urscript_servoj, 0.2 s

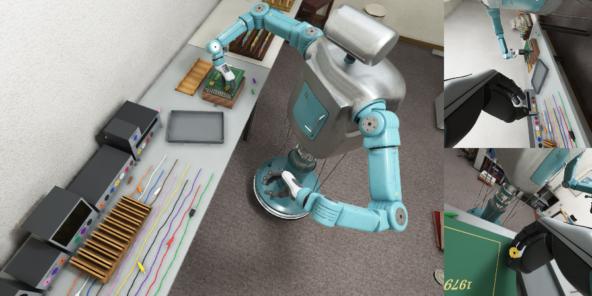R joints 85 73 -99 91 125 -78 -106, 374 -374 130, 0 1 -100, -41 91 1, 27, tips 15 26 124, 24 68 126, 6 68 125. L joints 27 61 -1 107 114 -73 -94, 468 293 301, 60 -33 -73, 25 94 -21, 15, tips 15 -32 125, 24 -62 125, 6 -62 126. Torso joints 325. Base. Camera 778 594 1110, -22 -51 -83, -95 31 5
servoj([1.4883, 1.2737, -1.7205, 1.5806, 2.1736, -1.3623, -1.8581]) # right
rq_move(183) # right
set_thumb([0.015, 0.026, 0.124]) # right
set_index([0.024, 0.068, 0.126]) # right
set_middle([0.006, 0.068, 0.125]) # right
servoj([0.4695, 1.0566, -0.0200, 1.8634, 1.9876, -1.2781, -1.6338]) # left
rq_move(215) # left
set_thumb([0.015, -0.032, 0.125]) # left
set_index([0.024, -0.062, 0.125]) # left
set_middle([0.006, -0.062, 0.126]) # left
set_torso([0.325])
set_base([0.000, 0.000, 0.0000])

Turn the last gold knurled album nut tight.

servoj([1.5321, 1.1401, -1.7599, 1.5181, 2.0804, -1.5758, -2.1427]) # right
set_thumb([0.015, 0.027, 0.124]) # right
set_index([0.024, 0.067, 0.126]) # right
servoj([0.4680, 1.0569, -0.0179, 1.8636, 1.9893, -1.2785, -1.6344]) # left
set_index([0.024, -0.062, 0.126]) # left
set_base([0.000, 0.000, -0.0001])
